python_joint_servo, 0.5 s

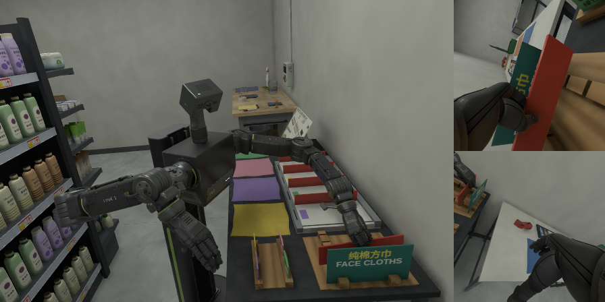R joints 68 112 -43 121 102 -72 16, 358 -442 316, 0 0 -100, 100 0 0, 81, tips 13 -10 103, 18 89 104, 3 90 105, -11 90 102, -24 88 86. L joints 82 24 -93 75 77 -35 -26, 655 13 98, 44 7 -90, -27 96 -6, 0, tips 14 -33 104, 16 -47 106, 2 -44 105, -10 -40 102, -23 -42 92. Torso joints 684. Base. Camera 724 -842 782, -51 78 -37, 85 51 -10
right.servo_j([1.179, 1.960, -0.742, 2.115, 1.778, -1.256, 0.276])
right.gripper.move(0.081)
right.move_thumb(0.013, -0.010, 0.103)
right.move_index(0.018, 0.089, 0.104)
right.move_middle(0.003, 0.090, 0.105)
right.move_ring(-0.011, 0.090, 0.102)
right.move_little(-0.024, 0.088, 0.086)
left.servo_j([1.437, 0.421, -1.623, 1.317, 1.336, -0.615, -0.451])
left.gripper.move(0.000)
left.move_thumb(0.014, -0.033, 0.104)
left.move_index(0.016, -0.047, 0.106)
left.move_middle(0.002, -0.044, 0.105)
left.move_ring(-0.010, -0.040, 0.102)
left.move_little(-0.023, -0.042, 0.092)
torso.move(0.684)
base.move(0.000, 0.000, 0.000)

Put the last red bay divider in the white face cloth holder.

right.servo_j([1.179, 1.961, -0.744, 2.115, 1.777, -1.254, 0.275])
left.servo_j([1.459, 0.688, -1.635, 1.587, 1.393, -0.657, -0.527])
left.move_thumb(0.015, -0.062, 0.089)
left.move_index(0.016, -0.027, 0.096)
left.move_middle(0.004, -0.037, 0.101)
left.move_ring(-0.009, -0.037, 0.100)
